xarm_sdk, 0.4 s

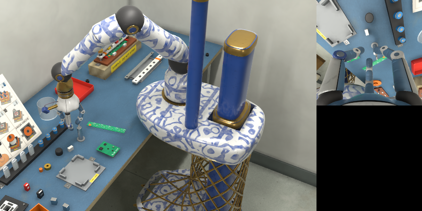R 376 333 128, -1 -1 -100, 54 -84 1, 28, tips 0 -22 147, 19 11 146, -19 11 146. Base. Camera -530 1265 1275, 37 -67 -64, -87 -48 0
arm.set_servo_cartesian([375.8, 333.4, 127.7, 179.7, 0.9, 32.8])
arm.set_gripper_position(165)
arm.move_thumb(0.0, -22.0, 146.7)
arm.move_index(18.9, 10.6, 146.5)
arm.move_middle(-18.6, 11.1, 146.2)
base.move(0.0, 0.0, 0.0)

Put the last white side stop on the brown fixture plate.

arm.set_servo_cartesian([377.9, 356.5, 66.8, 180.1, 0.2, 32.1])
arm.move_thumb(0.0, -21.9, 145.9)
arm.move_index(18.2, 10.6, 146.4)
arm.move_middle(-18.7, 11.1, 146.1)
base.move(0.2, 0.2, 0.0)
